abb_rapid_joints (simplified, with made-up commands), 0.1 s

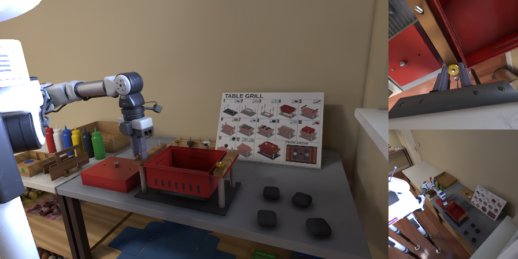R joints -51 93 78 142 80 95 102, 522 -104 144, 2 -1 -100, -23 -97 0, 25. Torso joints 623. Base. Camera -59 -578 423, 87 41 -28, 41 -91 -6
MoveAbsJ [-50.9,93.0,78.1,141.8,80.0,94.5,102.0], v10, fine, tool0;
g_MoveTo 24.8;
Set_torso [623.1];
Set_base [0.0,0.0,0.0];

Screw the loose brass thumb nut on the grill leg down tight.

MoveAbsJ [-51.0,93.0,78.1,141.9,79.9,94.6,102.3], v10, fine, tool0;
g_MoveTo 37.8;
